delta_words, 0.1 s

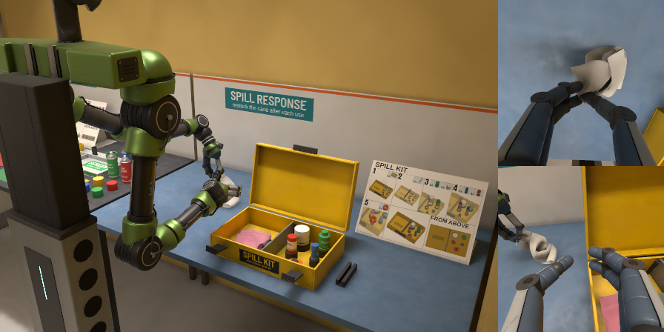R -70 721 1549, 51 34 79, 84 0 -54, 22, tips 0 -20 145, 12 19 146, -12 19 146. L -172 786 1846, 1 100 1, 82 0 -57, 0, tips 0 8 145, 12 -6 147, -12 -4 146. Base. Camera 1736, 0 38 93, 100 1 0

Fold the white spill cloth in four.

R right 0 tipaway 0 close 1t500500500i500500500m500500500 L up 31t500480490i500517492m500514493 B500500500
